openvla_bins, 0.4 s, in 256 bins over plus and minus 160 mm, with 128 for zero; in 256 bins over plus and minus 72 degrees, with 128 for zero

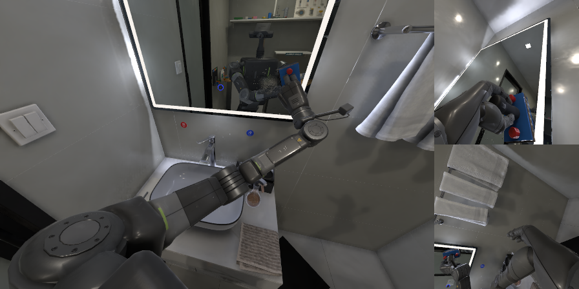R 522 235 199, -50 -58 64, 78 1 62, 96, tips 15 -12 123, 21 106 124, 4 106 125, -13 107 122, -28 104 102. L 288 -232 549, 25 -64 73, 64 67 36, 18, tips 15 -31 124, 23 -63 125, 6 -64 125, -10 -43 56, -22 -41 51. Base. Head 35 36. Camera 1439, -1 -80 -60

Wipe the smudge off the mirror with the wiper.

128 128 128 128 128 128 255 128 128 128 128 128 128 128 128 128 128 128 128 128 128 128 120 140 141 128 128 128 8 128 128 128 128 128 128 128 128 128 128 128 128 128 128 128 128 128 128 128 128
